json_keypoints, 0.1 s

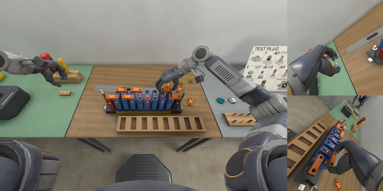R 479 -125 165, 1 0 -100, -1 100 0, 58, tips 15 9 124, 24 82 125, 7 82 125, -10 42 56, -22 42 51. L 450 382 262, 0 0 -100, -100 0 0, 29, tips 14 -25 124, 24 -69 125, 6 -69 125, -10 -40 66, -21 -39 60. Base. Head 0 54. Camera 106 1 627, 58 0 -81, 0 -100 0
{"right": {"points": [477.6, -124.6, 285.2, 479.3, -164.0, 165.3, 478.7, -85.9, 165.1], "thumb": [15.0, 8.8, 124.3], "index": [23.8, 81.9, 125.4], "middle": [6.7, 81.7, 125.5], "ring": [-10.4, 42.3, 56.1], "little": [-22.1, 42.2, 50.9]}, "left": {"points": [450.1, 382.1, 382.3, 425.3, 381.9, 262.4, 474.3, 381.9, 262.2], "thumb": [14.4, -25.0, 124.3], "index": [23.8, -68.9, 125.5], "middle": [6.1, -69.1, 125.0], "ring": [-10.1, -40.2, 65.9], "little": [-21.0, -38.6, 59.8]}, "base": [0.0, 0.0, 0.000], "head": [-0.001, 0.949]}

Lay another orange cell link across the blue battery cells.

{"right": {"points": [477.6, -124.4, 286.6, 479.3, -166.5, 166.7, 478.6, -83.0, 166.4], "thumb": [15.0, 5.3, 124.3], "index": [23.7, 85.3, 125.4], "middle": [6.6, 85.2, 125.5], "ring": [-10.1, 42.1, 56.4], "little": [-21.6, 41.8, 51.1]}, "left": {"points": [450.0, 381.9, 382.5, 425.0, 381.7, 262.6, 474.3, 381.8, 262.4], "thumb": [14.5, -24.4, 124.3], "index": [23.7, -69.2, 125.5], "middle": [6.0, -69.1, 124.9], "ring": [-10.1, -40.3, 65.7], "little": [-20.6, -38.6, 59.8]}}
